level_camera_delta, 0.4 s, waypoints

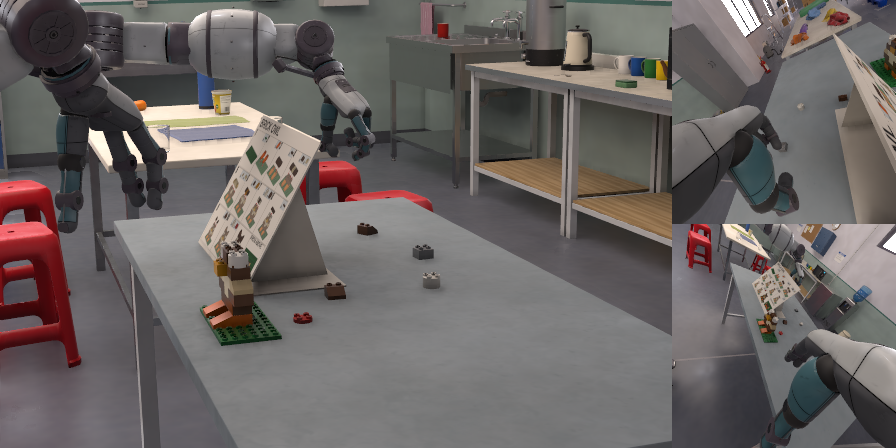R -272 260 1267, 1 100 0, 43 -1 90, 119, tips 21 -14 152, 30 130 154, 6 130 155. L 13 367 2211, -3 100 -2, -70 0 71, 27, tips 24 -26 133, 25 -91 135, 9 -54 93. Base. Camera 554, 0 22 98, 100 2 0

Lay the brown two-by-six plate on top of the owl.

R500500500500500500500t500500500i500500500m500500500 L397558589500531499501t500500500i500500500m500500500 B500500500
